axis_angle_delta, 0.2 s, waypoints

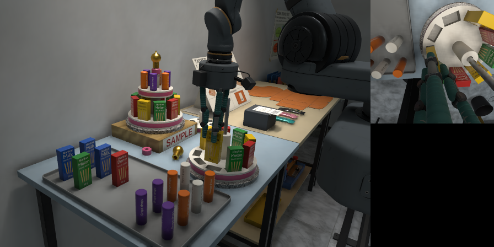R 463 -88 144, 1 1 -100, 67 -75 0, 26. Base. Camera 103 573 447, 53 -77 -34, -82 -58 4

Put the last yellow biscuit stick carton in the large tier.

position: -0.4 0.0 -1.3; rotation: -0.31 0.35 0.89 1.5; gripper: 2.2
base: 0.0 -0.1 0.0
